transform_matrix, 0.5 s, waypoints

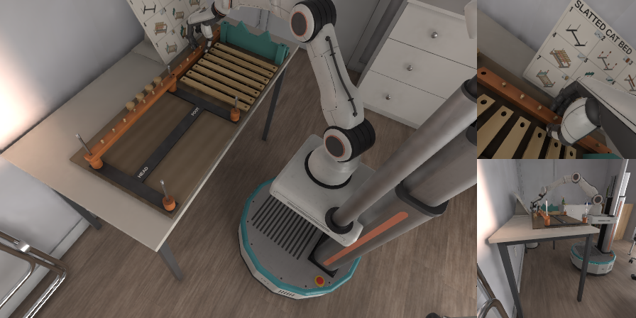R 820 -167 820, 0 1 -100, 99 16 0, 31, tips 21 40 176, 34 92 178, 9 92 178, -14 57 94, -30 56 85. Base. Camera 60 635 1617, 27 -46 -84, -79 -61 8
matrix: -0.159 0.987 0.002 0.820 0.987 0.159 0.009 -0.167 0.008 0.004 -1.000 0.820; gripper: 0.031; thumb: 0.021 0.040 0.176; index: 0.034 0.092 0.178; middle: 0.009 0.092 0.178; ring: -0.014 0.057 0.094; little: -0.030 0.056 0.085
base: 0.000 0.000 0.000

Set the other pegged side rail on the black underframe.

matrix: -0.156 0.988 0.002 0.820 0.988 0.156 0.009 -0.168 0.008 0.004 -1.000 0.815; gripper: 0.010; thumb: 0.023 0.062 0.171; index: 0.032 0.080 0.176; middle: 0.009 0.081 0.175; ring: -0.014 0.057 0.090; little: -0.030 0.056 0.082
